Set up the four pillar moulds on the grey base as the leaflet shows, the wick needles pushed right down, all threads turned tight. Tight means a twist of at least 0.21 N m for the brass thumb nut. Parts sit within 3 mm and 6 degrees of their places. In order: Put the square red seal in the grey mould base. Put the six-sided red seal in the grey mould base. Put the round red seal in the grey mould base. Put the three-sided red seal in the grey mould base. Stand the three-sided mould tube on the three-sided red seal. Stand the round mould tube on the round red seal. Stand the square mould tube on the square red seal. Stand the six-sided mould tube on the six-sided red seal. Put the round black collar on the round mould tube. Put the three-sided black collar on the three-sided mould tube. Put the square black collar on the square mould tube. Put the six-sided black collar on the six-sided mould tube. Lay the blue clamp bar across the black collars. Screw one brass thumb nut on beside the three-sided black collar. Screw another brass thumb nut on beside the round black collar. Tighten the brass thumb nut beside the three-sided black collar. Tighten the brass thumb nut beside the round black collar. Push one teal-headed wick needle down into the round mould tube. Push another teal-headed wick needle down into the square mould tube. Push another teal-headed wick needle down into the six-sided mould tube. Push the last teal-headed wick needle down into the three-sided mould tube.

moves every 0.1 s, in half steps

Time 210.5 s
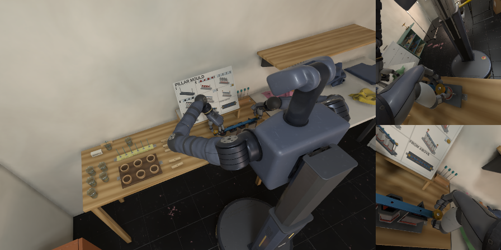C546 R596733484501600500477500597027t514526624i524569625m506568625r490543556l478542551e681687454 L526733455499600500409499542026t517473624i524433625m506432625r490457556l478458551e474688400

R504498497500394500500 L500498496498388499500
R504498500500400500500m500499500 L501498498500392500500m500501500
R502500501499410502500m500499500 L500500500500400500500e463504423
R501500503499418502500e517452502 L501500498501404498500i500498500r500501502l500501501
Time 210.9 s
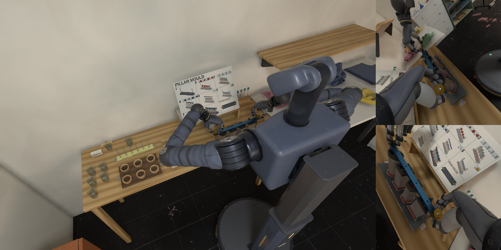C546 R597733483501600500419501558027t514526624i524568625m506568625r490543556l478542551e693673451 L526733455499600499406499466026t516474624i524433625m506432625r490457556l478458551e466691383

R501500503499424502500 L503500499501406498500e500534435
R501498503499428502500 L503500499500404500500e525562443
R502500501500426500500t500499500 L503502499500404500500l500500501
R501500503500426500500 L502500501500406500500
